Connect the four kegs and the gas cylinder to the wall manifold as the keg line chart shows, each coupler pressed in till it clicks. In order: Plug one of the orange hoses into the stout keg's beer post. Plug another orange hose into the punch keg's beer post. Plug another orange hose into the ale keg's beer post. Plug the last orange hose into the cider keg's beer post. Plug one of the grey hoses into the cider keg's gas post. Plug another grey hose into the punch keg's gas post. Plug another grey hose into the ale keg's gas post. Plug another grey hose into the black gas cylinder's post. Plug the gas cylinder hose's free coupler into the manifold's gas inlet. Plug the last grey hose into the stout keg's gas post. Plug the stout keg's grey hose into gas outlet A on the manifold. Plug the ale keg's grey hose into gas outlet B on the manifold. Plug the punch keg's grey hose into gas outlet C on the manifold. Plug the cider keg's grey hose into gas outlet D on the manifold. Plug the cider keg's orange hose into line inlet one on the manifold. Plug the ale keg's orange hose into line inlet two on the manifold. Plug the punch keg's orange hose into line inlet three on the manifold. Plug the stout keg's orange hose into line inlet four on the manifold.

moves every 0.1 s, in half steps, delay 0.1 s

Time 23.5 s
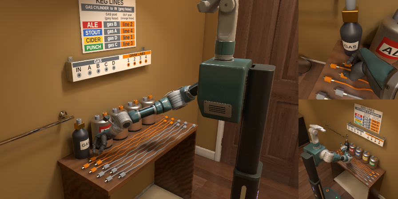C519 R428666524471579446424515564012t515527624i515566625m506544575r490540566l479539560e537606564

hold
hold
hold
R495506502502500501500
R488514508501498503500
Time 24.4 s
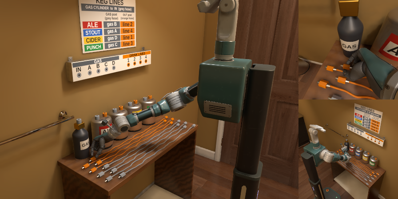C519 R424672527469579447424513563012t515527624i515566625m506544575r490540566l479539560e534607559

R499524502
R500514500
R501508498
hold
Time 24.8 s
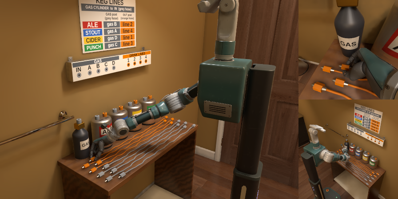C519 R422677528469579447424512563012t515527624i516564625m506544575r490540566l479539560e533608556

Ri499503501
hold
Rt500504500i499500501
Rt500506500i500497501
Ri500496500
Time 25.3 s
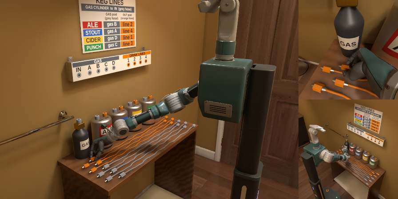C519 R422677528469579448424512564012t515526625i516563625m506544574r490540566l479539560e533608556

Rt499507500i500495500
Rt499503499i500498499
Rt501519494i503483494m500500498r500500498l500500499
Rt503535485i506467484m500500497r500500497l500500497
